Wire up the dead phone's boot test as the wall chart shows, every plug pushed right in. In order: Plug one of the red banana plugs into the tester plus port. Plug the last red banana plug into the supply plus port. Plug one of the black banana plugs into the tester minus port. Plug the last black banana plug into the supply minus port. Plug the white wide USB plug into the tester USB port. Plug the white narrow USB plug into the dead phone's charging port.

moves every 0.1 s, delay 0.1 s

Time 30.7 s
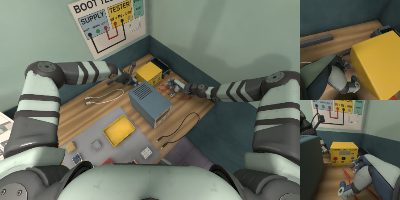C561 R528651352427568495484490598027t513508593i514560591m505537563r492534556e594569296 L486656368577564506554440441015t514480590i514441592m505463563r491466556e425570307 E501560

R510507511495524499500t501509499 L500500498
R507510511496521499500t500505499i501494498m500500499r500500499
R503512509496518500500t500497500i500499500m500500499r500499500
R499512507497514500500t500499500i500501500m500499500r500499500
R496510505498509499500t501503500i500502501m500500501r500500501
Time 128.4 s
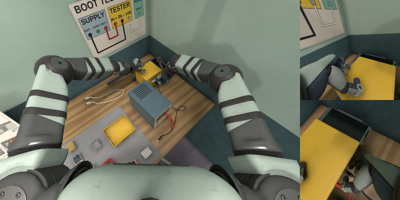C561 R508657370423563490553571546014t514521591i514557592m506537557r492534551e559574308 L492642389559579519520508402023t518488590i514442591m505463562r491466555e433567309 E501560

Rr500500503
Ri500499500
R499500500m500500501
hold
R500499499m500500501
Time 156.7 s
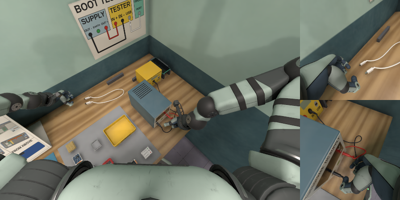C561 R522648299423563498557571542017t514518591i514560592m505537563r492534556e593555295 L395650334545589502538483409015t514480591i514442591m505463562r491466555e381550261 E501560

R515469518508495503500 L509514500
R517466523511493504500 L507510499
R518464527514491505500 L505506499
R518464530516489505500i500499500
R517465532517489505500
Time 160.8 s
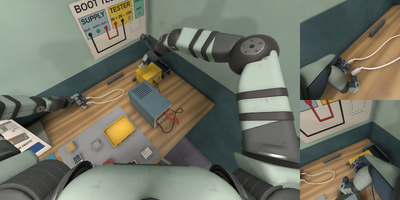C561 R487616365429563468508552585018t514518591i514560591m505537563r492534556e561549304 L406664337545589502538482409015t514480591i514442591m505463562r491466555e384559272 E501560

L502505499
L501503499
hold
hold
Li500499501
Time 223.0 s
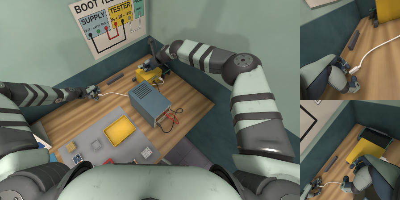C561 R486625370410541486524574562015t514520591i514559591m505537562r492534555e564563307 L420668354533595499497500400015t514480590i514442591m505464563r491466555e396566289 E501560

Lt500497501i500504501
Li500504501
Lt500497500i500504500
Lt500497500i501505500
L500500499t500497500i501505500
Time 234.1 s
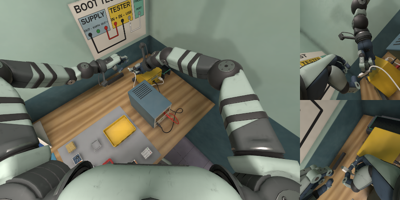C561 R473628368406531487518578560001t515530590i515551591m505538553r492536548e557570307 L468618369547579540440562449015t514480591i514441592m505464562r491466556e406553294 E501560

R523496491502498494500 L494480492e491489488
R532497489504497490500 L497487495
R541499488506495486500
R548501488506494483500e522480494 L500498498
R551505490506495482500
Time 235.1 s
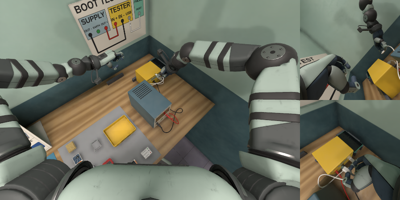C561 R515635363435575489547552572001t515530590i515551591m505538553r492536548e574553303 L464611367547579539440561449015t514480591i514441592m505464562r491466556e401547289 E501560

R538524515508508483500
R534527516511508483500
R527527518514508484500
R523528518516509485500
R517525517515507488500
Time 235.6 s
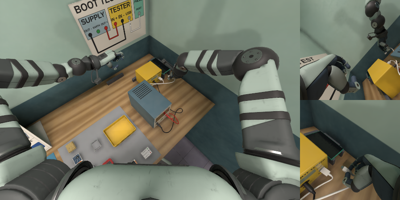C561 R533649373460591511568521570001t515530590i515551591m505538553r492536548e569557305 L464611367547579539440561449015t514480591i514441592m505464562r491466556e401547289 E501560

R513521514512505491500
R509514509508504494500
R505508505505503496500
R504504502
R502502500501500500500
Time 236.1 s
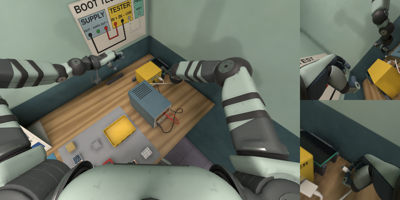C561 R539658379474592529575501566001t515530590i515551591m505538553r492536548e561567307 L464611367547579539440561449015t514480591i514441592m505464562r491466556e401547289 E501560

hold
hold
hold
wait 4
R499499501501499500500
R497499504502498500500
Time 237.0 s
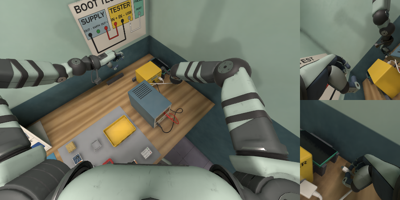C561 R539659380474592529575501566001t515530590i515551591m505538553r492536548e561568307 L464611367547579539440561449015t514480591i514441592m505464562r491466556e401547289 E501560

R494499508503497500500
R492498511503497500500
R491498511503497500500
R492498509503498500500
R495499506
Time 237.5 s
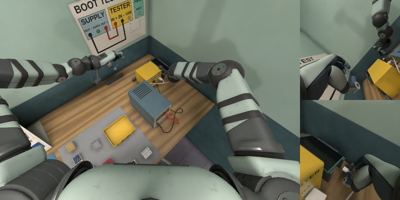C561 R535658385472590532572497570001t515530590i515551591m505538553r492536548e558570307 L464611367547579539440561449015t514480591i514441592m505464562r491466556e401547289 E501560

R497499504
R497499503
R497499502
R498499502
R498499501
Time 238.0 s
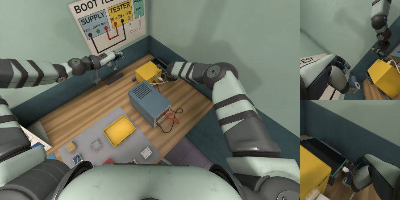C561 R533658388472590533572496570001t514530590i515551591m505538553r492536548e555572308 L464611367547579539440561449015t514480591i514441592m505464562r491466556e401547289 E501560

hold
hold
hold
R499499500
hold
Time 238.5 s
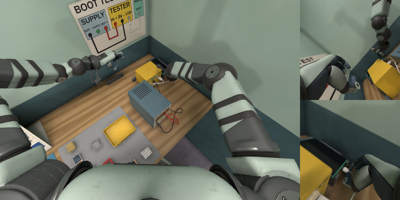C561 R533658388472590533572496570001t514531590i515551591m505538553r492536548e554572308 L464611367547579539440561449015t514480591i514441592m505464562r491466556e401547289 E501560

hold
hold
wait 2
R498499500t502510495i502489494
R497499501t504517490i504483489
R496498501t505521486i505479485
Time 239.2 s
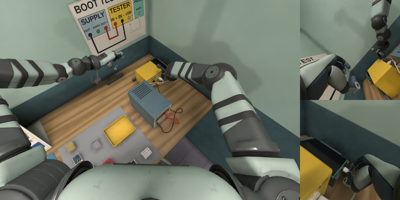C561 R533658388472590533572496570001t514531589i515551591m505538553r492536548e554573308 L464611367547579539440561449015t514480591i514441592m505464562r491466556e401547289 E501560

R496498501
hold
R497499501500499500500
Rr500501499
hold
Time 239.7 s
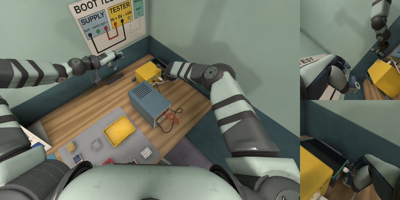C561 R533658389473590533571496570001t514531590i515551591m505538553r492536547e553573308 L464611367547579539440561449015t514480591i514441592m505464562r491466556e401547289 E501560

hold
R496498501
R495498502
R494498503
R492498504
hold
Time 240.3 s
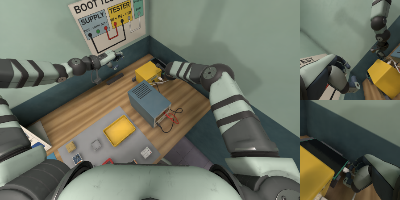C561 R532658389473591533571496570001t513531590i515551592m505538553r492537547e552573308 L464611367547579539440561449015t514480591i514441592m505464562r491466556e401548289 E501560

R493498503
hold
R494499502
Rt505522485i505478484
hold
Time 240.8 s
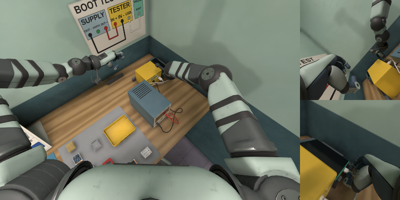C560 R531658390473591533572496570001t513531590i515551592m505538553r492537547e551574308 L464611367547579539440561449015t514480591i514441592m505464562r491466556e401548290 E501560

hold
R494499501501501501500
R493499501501502501500
R492499500500503500500
R492499500500503500500
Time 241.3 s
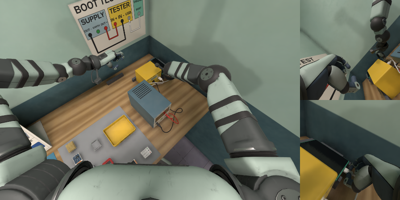C560 R531658390474590534573496568001t512531590i515551592m505538553r492537547e550574308 L464611367547579539440561449015t514480591i514441592m505464562r491466556e401548290 E501560

hold
hold
hold
R492499500500500501500
R491499500500501501500
R491499500500501501500
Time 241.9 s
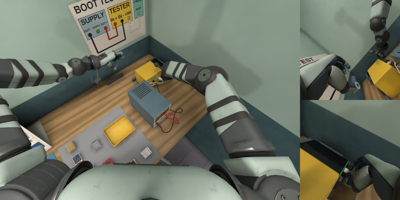C560 R531658390475590535576496565001t512531590i515551592m505538553r492537547e548575308 L464611367547579539440561449015t514480591i514441592m505464562r491466556e401548289 E501560

R491499500500501500500
hold
hold
R492499500501499501500
hold
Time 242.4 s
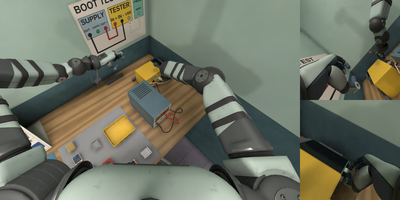C561 R530658389477591535578496563001t512531590i515551592m505538553r492537547e547576307 L464611367547579539440561449015t514480591i514441592m505464562r491466556e401548289 E501560

hold
R495499499
R498499498
R500499498
R502499497500500500500
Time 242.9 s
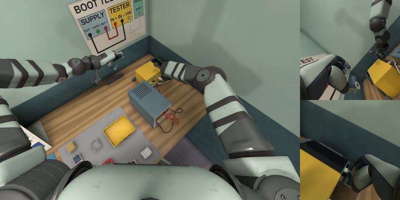C561 R531658389476590536577496563001t512531590i515551592m505538553r492537547e548575307 L464611367547579539440561449015t514480591i514441592m505464562r491466556e401548289 E501560

R502499497
Rt506523484i505477483
hold
hold
hold
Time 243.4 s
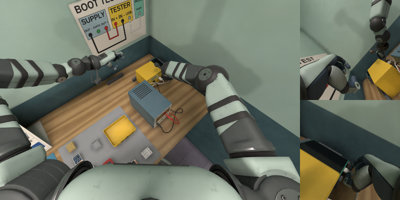C561 R532658389476590536578496563000t513531590i515551592m505538553r492537547e550575307 L464611367547579539440561449015t514480591i514441592m505464562r491466556e401547289 E501560

Rt504516490i503483488m500500502r500499502
Rt502503497i501496496m500499506r500499504
Rt501491500i499506499m500499507r500497506
Rt501489500i499507499m500500505r500499505
Rt500488501i498508500m500500504r500499506
Rt500494500i499504500m500500503r500500505
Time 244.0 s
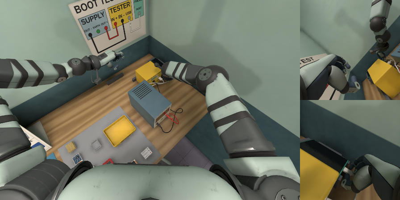C561 R532658388476590535577496563010t514524590i515556591m505537560r492534552e550575307 L465611367547579539440561449015t514480591i514441592m505464562r491466556e401547289 E501560

Rt500499500i499501500r500499504
Rr500500503
hold
R500499500
hold
R500498499r500500499
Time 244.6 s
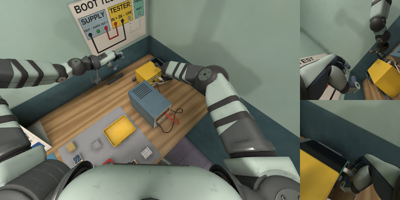C561 R532658389476590536578496563014t514521590i514558591m505536562r492534557e549575307 L465611367547579539440561449015t514480591i514441592m505464562r491466556e401547289 E501560

R501494496
R504490494
R508486490r500500499
R511484486
R511486486
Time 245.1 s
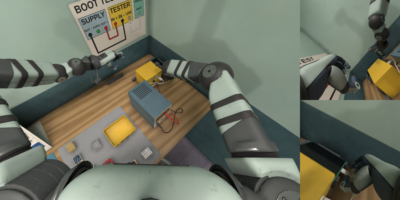C561 R533654387476590536577496563014t514521590i514558591m505536562r492534556e552570307 L465611367547579539440561449015t514480591i514441592m505464562r491466556e402547289 E501560

R509490489
R505495494
hold
hold
hold
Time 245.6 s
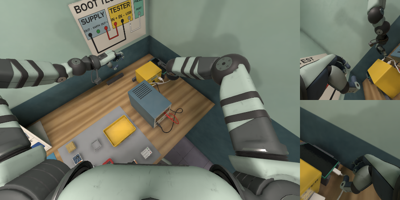C561 R536650383476590536577496563014t514521590i514558591m505536562r492534556e557564307 L464611367547579539440561449015t514480591i514441592m505464562r491466556e401547289 E501560

hold
R499499496499500501500t500498500i500501500 L505500501499500501500
R495499495498500502500 L509502504498500502500
R491499493497499503500 L516506508496499503500
R486500490496499504500i500501500 L522510512494499504500
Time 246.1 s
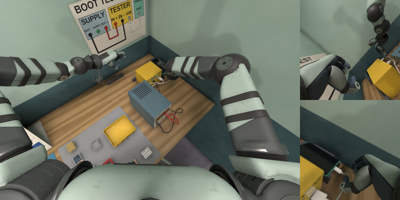C561 R534650382474591534577498563016t514519590i514559591m505536562r492534556e558564307 L467612368546581538439559448015t514480591i514441592m505464562r491466556e403547290 E501560

R482501487495499505500 L530513518493500505500
R479502486494498505500 L536516523492500506500
R481503487495498505500 L539518525491500507500
R485504489496499504500e499506500 L539519525491499506500
R490504492497499503500 L536519524492499505500
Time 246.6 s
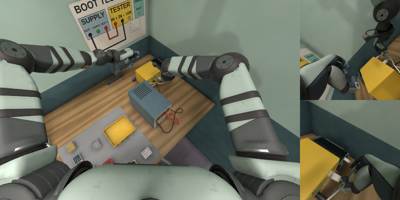C561 R524651375466591525575510565016t514519590i514560591m505536562r492534556e556563307 L483621379537589525434544440015t514480591i514441592m505464562r491466556e420549301 E501560

R494502494498499502500 L533521522493499504500
L526521517495499504500
L520522511497499503500
L513521506
L506519503499500501500
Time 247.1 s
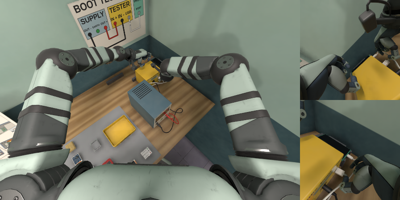C561 R521652373464590522574514565016t514519590i514560591m505536562r492534556e556564307 L497632389531594516432533435015t514480591i514441592m505464562r491466556e438561309 E501560

L502516500
L500513499
L500510498
L500507498
L501503498
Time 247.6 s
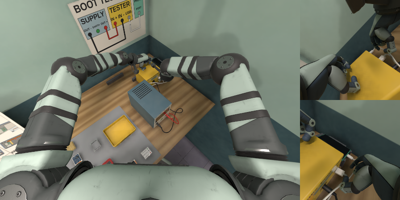C561 R522652373464590522574514565016t514519590i514560591m505536562r492534556e556564307 L498640390530594515432532434015t514480591i514441592m505464562r491466556e442569310 E501560

L500503498
hold
hold
hold
hold
L501503498
hold
Lt500499500
L500503498
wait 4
R500500500
hold
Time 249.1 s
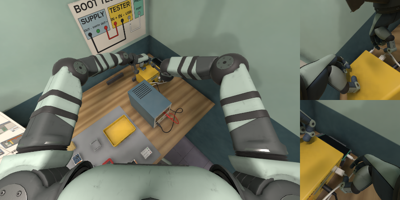C561 R522652374464590522574514565016t514519590i514560591m505536562r492534556e556564307 L498640390530594515432532434015t514480591i514441592m505464562r491466556e442570311 E501560

hold
hold
R499502500 L500504498
R497505502
R495508503 L500505498
R494510504
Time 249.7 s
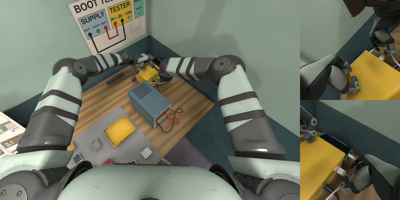C561 R520653375464590522574514565016t514519590i514560591m505536562r492534556e555565308 L498640390530594515432532434015t514480591i514441592m505464562r491466556e442570311 E501560

R495510504 L501506498
R496508503
R498505502 L501505498500500499500
R499504500
hold
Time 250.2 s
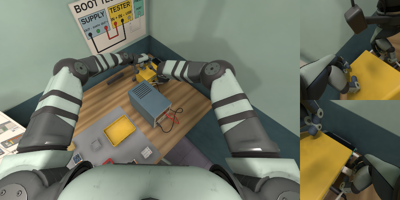C560 R518658377464590522574514565016t514519590i514560591m505536562r492534556e551570308 L498640390530594515432532434015t514480591i514441592m505464562r491466556e443570311 E501560

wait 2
Rt500503500i500497500
Rt500505500i500495500
hold
Ri500495500
Rt500502500i500495500
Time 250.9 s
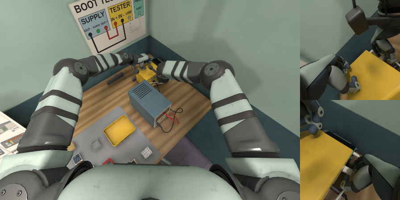C560 R518658377464590522574514565010t514523590i514555591m505536562r492534556e551570308 L498640391530594515432532434015t514480591i514441592m505464562r491466556e443570311 E501560

Lt500498500
Rt500502500i500501500
Rt500503500i500502500
Lt499498499
Rt500503500
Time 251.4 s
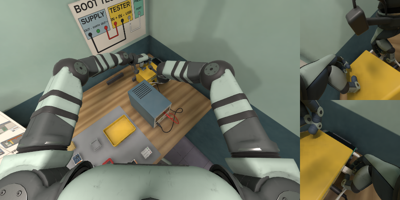C560 R518658377464590522574514565007t514526591i515554592m505536562r492534556e551570308 L498640390530594515432532434015t514480591i514441592m505464562r491466556e443570311 E501560

Rt500499500i500499500
Rt500501499i500496499m500500499r500500499
Rt501504497i501493497m500500497r500500497
R501500500t501507496i501492496
Rm500500497
Rm500500497r500500498
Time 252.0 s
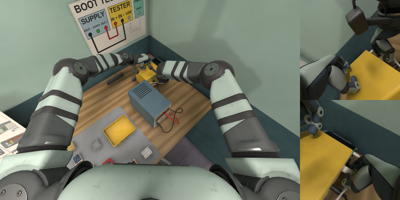C560 R518658377464590522574514565004t515527590i515552591m505537560r492534554e551570308 L498640390530594515432532434015t514480590i514441592m505464562r491466556e443570311 E501560

Rt501506498r500500498
Ri501493498m500500497r500500498
Rt501507498r500500498
Lt500499500
Rm500500498r500500498
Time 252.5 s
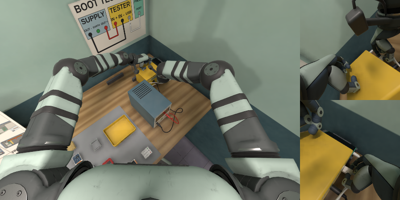C560 R518658377464590522574514565004t515528590i515552591m505537556r492534551e551570308 L498640390530594515432532434015t514480590i514441592m505464562r491466556e443570311 E501560

Rt502513494i503487493r500501498
R499500499t503520488i505481487m500501498
R497500499t503522486i504479485
R495499499t503522485i500478483m500501499r500501499
R495500499500501500500t504522486i504477483
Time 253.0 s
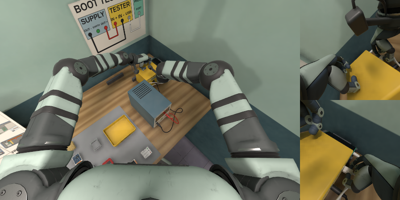C561 R518658377464590522575514565003t514529590i515551591m505537554r492535548e550570308 L498640390530594515432532434015t514480590i514441592m505464562r491466556e442570311 E501560

R494499500500502501500i505478485m500500499r500501499 Lt499499500
R493499501
R493499501500501500500
R493499501 Lt500498500
L500506498
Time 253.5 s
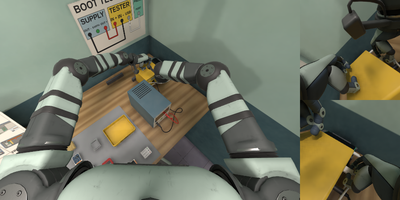C560 R517658377465591523577514563002t513529590i515552591m505538553r492536547e548571308 L498640391530594515432532434015t513480591i514441592m505464562r491466556e442570311 E501560

hold
hold
R493499501500499501500
hold
R492499501 Lt501498500
R491499501
hold
Lt501497499
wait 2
R494499500
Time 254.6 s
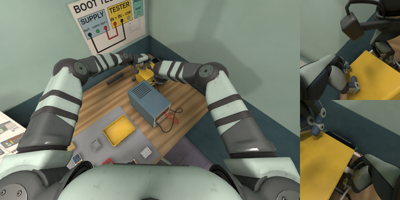C560 R516658377465591523577514562002t512530590i515552591m505538553r492536547e547572308 L498640391530594515432532434015t513480590i514441592m505464562r491466556e442571311 E501560

R497499499 Lt502497500
R500500498500500500500t506521486i505478485r500500499
R502500498
R501500498
hold
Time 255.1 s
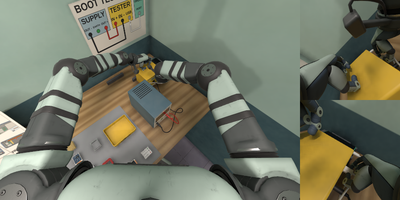C561 R518658376465591523577514562003t514529590i515551591m505538553r492536547e549571308 L498640390530594515432532434014t515479591i514441592m505464562r491466556e442570311 E501560

Lt499499500
hold
Rt504517490i504483490
Rt501506497i501493497
Rt500499500i500499500 Lt499499499
Ri500501500
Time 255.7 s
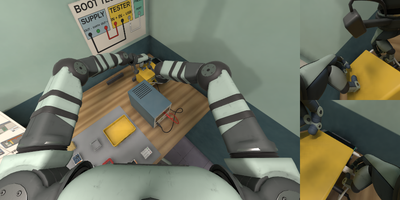C561 R518658376465591523577514562003t515529590i515552592m505538553r492536547e549571308 L498640390530594515432532434014t515479591i514441592m505464562r491466556e442570311 E501560

Rt500499500
Ri500500499 Lt499500500
Rt500497500i500502500
Rt499492501i499506500m500499503r500499503
Rt499491500i499508499m500499506r500499504
Rt499494500m500499507r500499504 L501505498
Ri500502500r500499505
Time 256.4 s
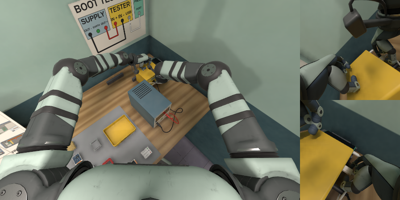C560 R518658376465591523577514562015t514521591i514560591m505536557r492535549e549571308 L498640390530594515432532434014t514479590i514441592m505464562r491466556e442570311 E501560

Rt500498500i500499501m500500504r500499505
Lt499501501
R500500500i500499500m500500502
Rt500498500r500500501
R499500500
R500499499 Lt499500500
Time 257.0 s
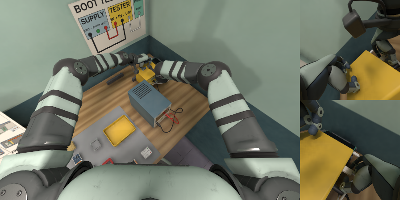C561 R517658376465591523577514562017t514519590i514560592m505536562r492534555e549571308 L498640390530594515432532434015t514480591i514441592m505464562r491466556e442570311 E501560

R502495498
R505490496
R509486493t500501500
R513485489
R512487489
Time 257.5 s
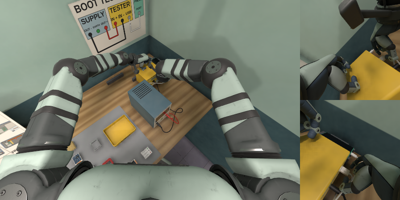C561 R519654375465591523577514562018t514518590i514560591m505536562r492534555e552567308 L498640390530594515432532434015t514480591i514441592m505464562r491466556e443570311 E501560

R510491491
R506495495
R502498498
hold
hold
